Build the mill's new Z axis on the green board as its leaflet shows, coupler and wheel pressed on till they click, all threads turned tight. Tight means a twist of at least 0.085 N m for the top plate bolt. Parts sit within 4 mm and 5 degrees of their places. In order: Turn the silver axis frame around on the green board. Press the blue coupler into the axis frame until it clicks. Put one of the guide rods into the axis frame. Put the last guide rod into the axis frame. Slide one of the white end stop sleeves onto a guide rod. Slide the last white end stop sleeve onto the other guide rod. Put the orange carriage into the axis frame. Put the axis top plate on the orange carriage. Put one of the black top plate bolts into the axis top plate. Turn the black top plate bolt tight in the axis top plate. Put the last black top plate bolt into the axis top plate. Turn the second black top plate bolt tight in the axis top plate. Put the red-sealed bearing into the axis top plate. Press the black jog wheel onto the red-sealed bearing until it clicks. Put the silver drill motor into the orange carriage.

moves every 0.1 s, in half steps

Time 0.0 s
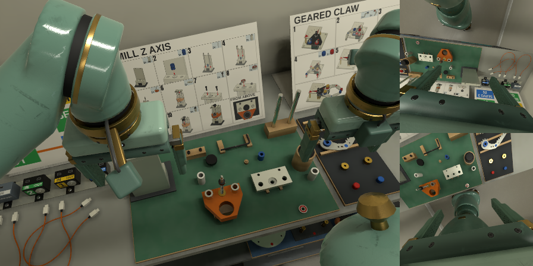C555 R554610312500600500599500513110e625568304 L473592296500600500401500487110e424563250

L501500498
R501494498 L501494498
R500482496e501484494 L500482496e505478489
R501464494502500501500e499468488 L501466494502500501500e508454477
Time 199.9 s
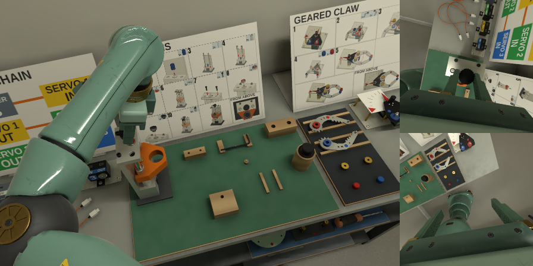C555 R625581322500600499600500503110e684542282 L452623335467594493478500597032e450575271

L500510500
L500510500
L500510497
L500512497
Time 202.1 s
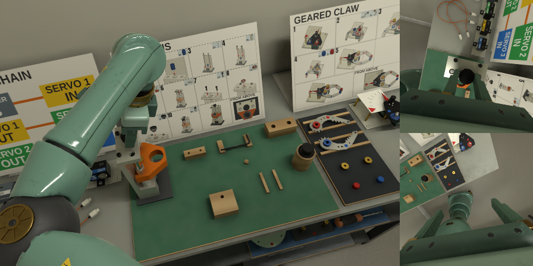C555 R625581323500600499600500503110e684542282 L452626335466594492478500597032e450576271

hold
hold
L503492500500500500514
hold
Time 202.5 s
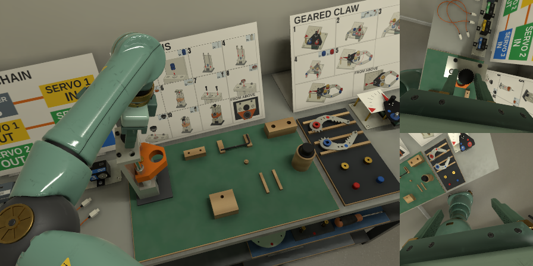C555 R625581323500600499600500503110e684542282 L452626336466594492477500597037e450576271

hold
hold
L501496499
L506484500
L516466502
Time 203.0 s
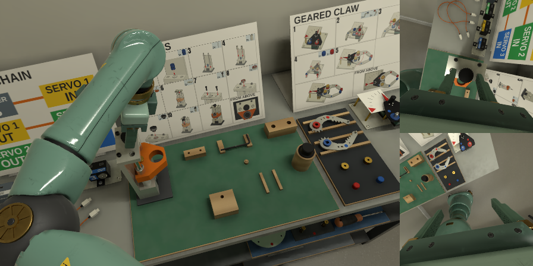C555 R625581323500600499600500503110e684542282 L453623336467594492478500597046e450575271

L525452503
L544452505500504500506
L565468507500508500500
L586486508500514503500
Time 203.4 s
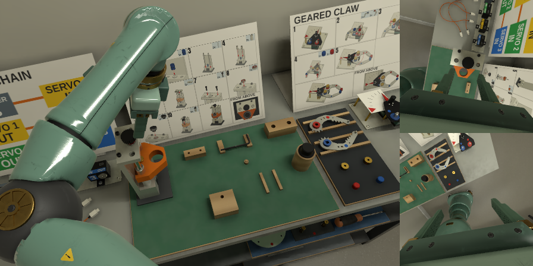C555 R625581322501600499600500503110e684542282 L462615337466594494480500598052e453570274

L599500510500520503500
L605508510499522501500
L606514509499524501500
L607520510499524501500
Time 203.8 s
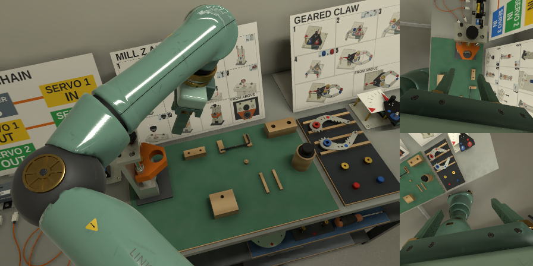C555 R625581322501600499600500503110e684542282 L483616339464593499496500600052e459567282

L606522509499524501500
L606526509500524503500
L606528509501524501500
L606530509500524500500
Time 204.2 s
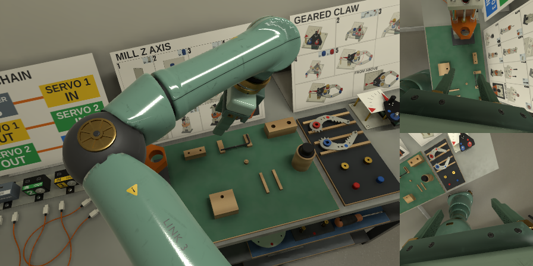C555 R625581322501600499600499503110e683542282 L505622341462592505513500599052e471568292

L603530509500524500500
L603532509501524501500
L600536509501524501500
L600538509501524501500
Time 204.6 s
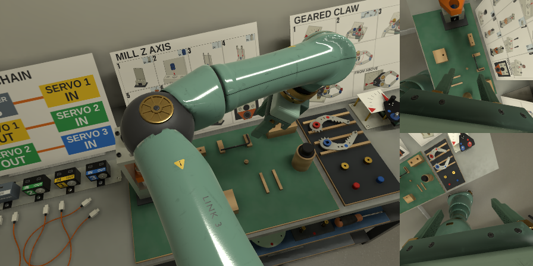C555 R625581322501600499600499503110e683542282 L527628343462592511530501595052e485571302

L600540509501524501500
L600544509501524501500e576542529
L597548509501526501500e577550525
L589552508501522501500e573552518
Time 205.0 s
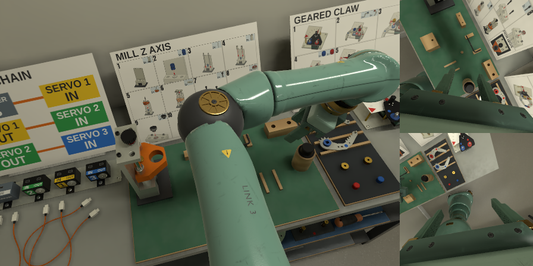C555 R626581322501600499600500503110e684542282 L545636344463591517544501590052e502578308

L578554505503516500500
L555548505501510499500
L531538503
L511522503
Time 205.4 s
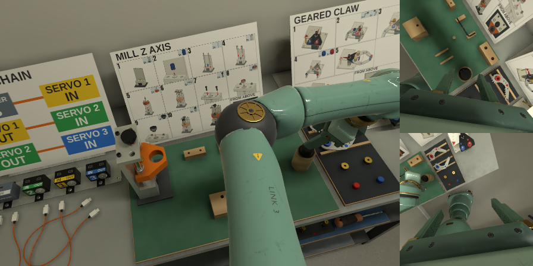C555 R626581322500600499600500503110e684542282 L560648345464591521553501585052e513587310

L501510499
hold
hold
hold
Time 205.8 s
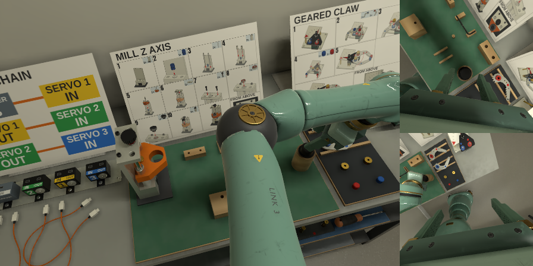C555 R625581322500600499600500503110e684542282 L560649345464591522553501585052e513588310

L499508501501500501500
L496518501
L497534500503500500500
L497546500
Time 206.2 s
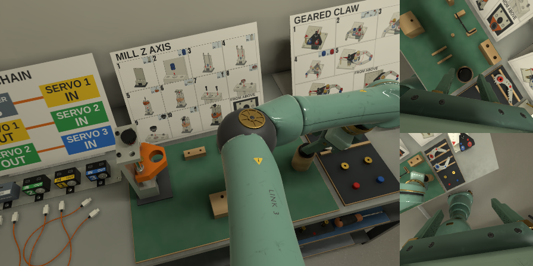C555 R626581322500600499600500503110e684542282 L560654346464591523553500585052e513591309

L499544501
L500534500
L501522499
L499516499
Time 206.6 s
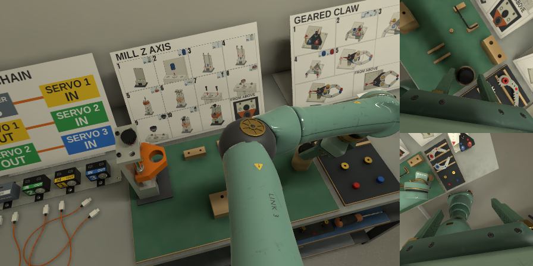C555 R626581322500600499600500503110e684542282 L560661346464590523553500585052e513596309

L499510499
hold
hold
L501498499500500500460
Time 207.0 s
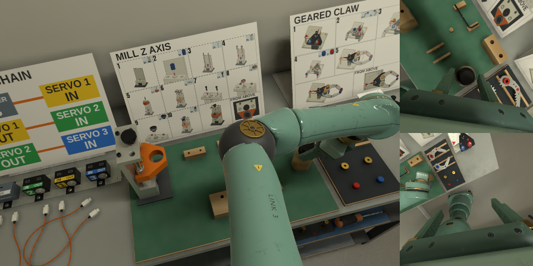C555 R625581322500600499600500503110e684542282 L560662346464591523553500585051e513597309

L500498500500500500460
L500498500500500500463
hold
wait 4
L499486499
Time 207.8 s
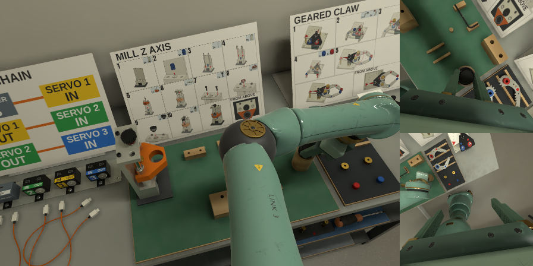C555 R625581322500600499600500503110e684542282 L560662346464591523553500585031e514597309

L500472500
L500456500
L501446499
L500440497
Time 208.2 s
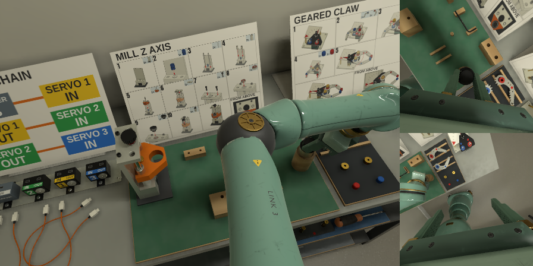C555 R625581323500600499600500503110e684542282 L560654346464591523553500585031e513592309

L499440499
L494438500
L487438498501496501500
L459436495501488501500
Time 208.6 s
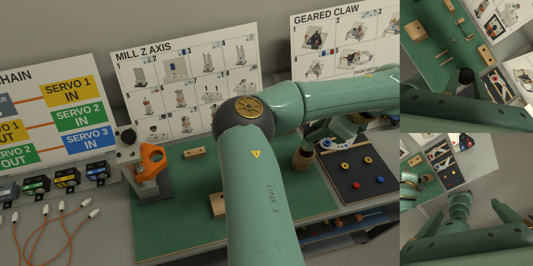C555 R626581323500600499600500503110e684542282 L559642346464590523553499585031e511582310

L431440492500478500500
L407446490497468500500
L395452490499460501500
L390458487499456501500e428464475
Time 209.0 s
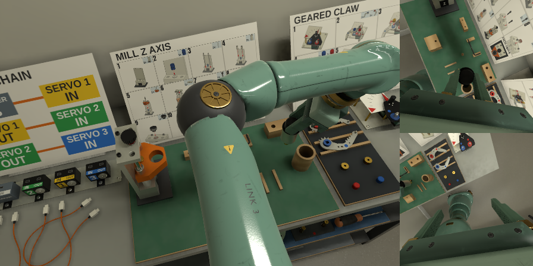C555 R625581323500600499600500503110e684542282 L541631344460591515534500594031e498571307

L388464486499456501500e424468468
L387468487500456500500
L386468488500456500500
L387472487499458501500
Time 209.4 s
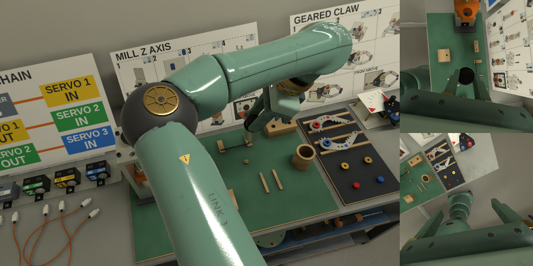C555 R625581322500600499600500503110e684542282 L518624342458591502503500600031e483565299

L387474487499460501500
L386478488499466501500
L384482490500476500500
L381486490500486500500
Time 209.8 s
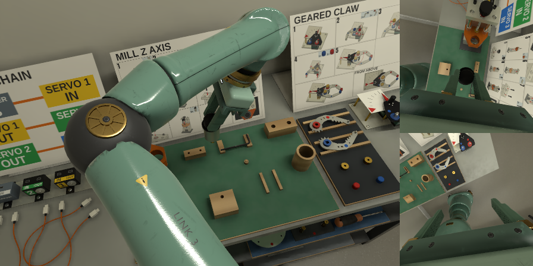C555 R625581323500600499600500503110e684542282 L495620340459591491480501598031e470563290

L384488490
L386496491
L390504493
L407518493
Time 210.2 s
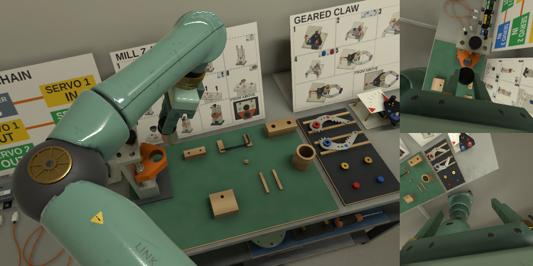C555 R625581322500600499600500503110e684542282 L471619338460591490478501597031e458567281

L432530493
L465536495
L487530498
L500516500
